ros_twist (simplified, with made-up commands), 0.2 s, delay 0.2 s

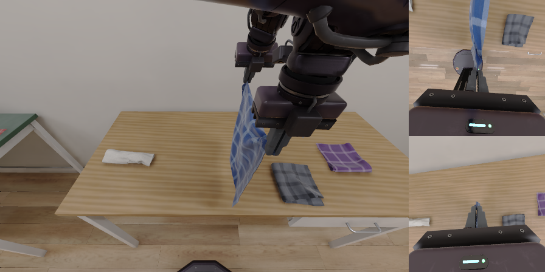R 645 -150 1210, 42 -2 -91, -5 -100 0, 2. L 332 -137 1212, 1 0 -100, -5 -100 0, 3. Base. Head 0 45. Camera 136 -2 1444, 70 0 -71, 0 -100 0

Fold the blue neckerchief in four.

right_twist: {linear: {x: -0.001, y: 0.003, z: 0.002}, angular: {x: 0.00, y: -0.02, z: 0.03}}
right_gripper: {position: 0.004}
left_twist: {linear: {x: -0.002, y: 0.000, z: 0.002}, angular: {x: 0.01, y: 0.02, z: 0.03}}
left_gripper: {position: 0.004}
cmd_vel: {linear: {x: 0.000, y: 0.000}, angular: {z: 0.00}}
head: {pan: 0.00, tilt: 0.00}
